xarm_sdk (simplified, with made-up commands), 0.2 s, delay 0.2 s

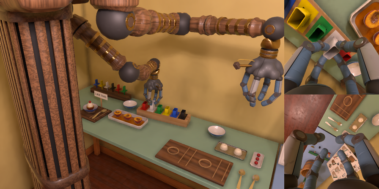R 554 -549 470, 0 0 -100, 100 9 0, 55, tips 0 -37 179, 27 0 179, 0 37 179, -27 0 179. L 671 210 114, -2 -1 -100, -90 -44 2, 40, tips 0 29 178, 20 0 178, 0 -30 178, -20 0 178. Base. Camera -351 -918 898, 57 70 -43, 78 -63 1
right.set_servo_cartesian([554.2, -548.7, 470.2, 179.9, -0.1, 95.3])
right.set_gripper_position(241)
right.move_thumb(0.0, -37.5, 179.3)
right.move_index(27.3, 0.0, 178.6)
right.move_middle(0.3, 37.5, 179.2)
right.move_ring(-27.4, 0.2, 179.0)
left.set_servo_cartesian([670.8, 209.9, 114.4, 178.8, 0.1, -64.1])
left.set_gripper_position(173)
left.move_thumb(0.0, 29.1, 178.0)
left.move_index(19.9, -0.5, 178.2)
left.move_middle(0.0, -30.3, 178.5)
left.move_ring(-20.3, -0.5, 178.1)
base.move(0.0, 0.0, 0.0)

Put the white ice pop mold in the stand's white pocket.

right.set_servo_cartesian([554.5, -548.6, 470.1, 179.9, 0.0, 95.3])
right.set_gripper_position(240)
right.move_index(26.5, -0.2, 178.6)
right.move_middle(0.3, 37.4, 179.2)
right.move_ring(-27.6, 0.2, 179.1)
left.set_servo_cartesian([670.2, 209.8, 103.6, 178.8, 0.1, -64.1])
left.set_gripper_position(109)
left.move_thumb(0.0, 14.7, 170.5)
left.move_index(6.9, -1.1, 171.2)
left.move_middle(0.0, -10.3, 168.8)
left.move_ring(-7.3, -1.0, 171.1)
base.move(0.0, 0.1, 0.0)
